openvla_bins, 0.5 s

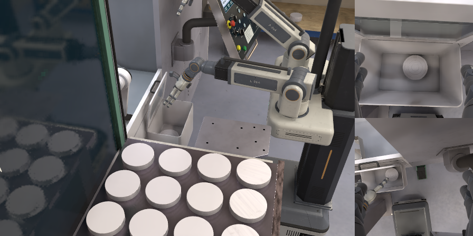R 32 -556 1929, -33 66 68, 35 -58 73, 126, tips 0 -75 146, 12 74 147, -12 74 147. L -31 -118 1989, -51 55 66, 26 -63 73, 126, tips 0 75 145, 12 -74 147, -12 -74 147. Camera 2043, -2 -76 -65

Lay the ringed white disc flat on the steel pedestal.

128 128 128 128 128 128 255 128 128 128 128 128 128 128 128 128 127 194 197 118 147 104 255 128 128 128 128 128 128 128 128 128
